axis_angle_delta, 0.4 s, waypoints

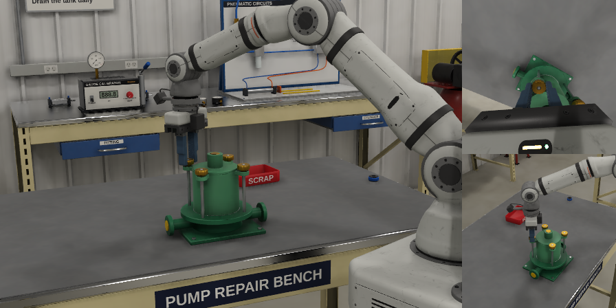R 695 153 172, -1 -1 -100, 26 -97 0, 28. Camera -557 1069 544, 74 -63 -23, -65 -76 -2

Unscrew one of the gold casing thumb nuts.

position: 0.2 0.2 0.1; rotation: 0.00 0.00 1.00 55.4; gripper: 1.8
